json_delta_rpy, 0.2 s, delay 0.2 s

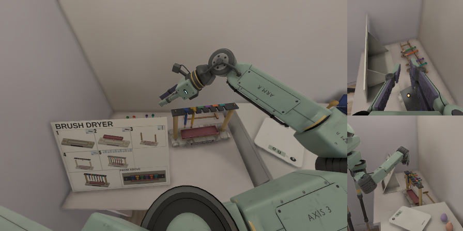R 590 166 270, -5 75 -66, 100 1 -6, 22. Base. Camera 234 23 563, 68 20 -71, 28 -96 0

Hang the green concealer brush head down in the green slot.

{"arm": {"position": {"x": 3.5, "y": 42.8, "z": -17.7}, "rotation": {"roll": -2.9, "pitch": -10.5, "yaw": 12.1}}}
